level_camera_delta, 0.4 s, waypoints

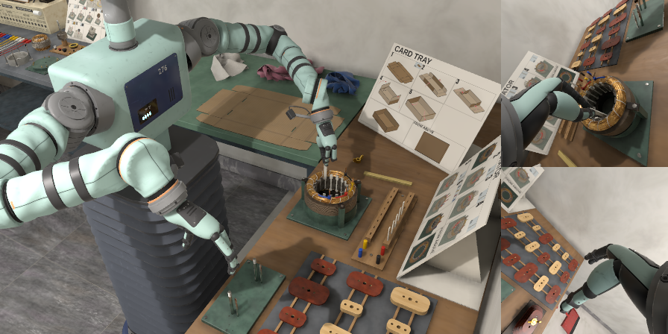R -113 600 541, 0 100 0, 85 0 -52, 81, tips 13 -10 103, 18 89 104, 3 90 105. L 157 821 1068, 1 100 -2, -35 2 94, 0, tips 13 -32 105, 14 -43 105, 5 -37 59. Base. Camera 1765, -4 61 79, 100 7 0

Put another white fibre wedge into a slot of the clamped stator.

R500500500t500500500 L500507500501500501501t501495499i500503499m500500501 B500500500
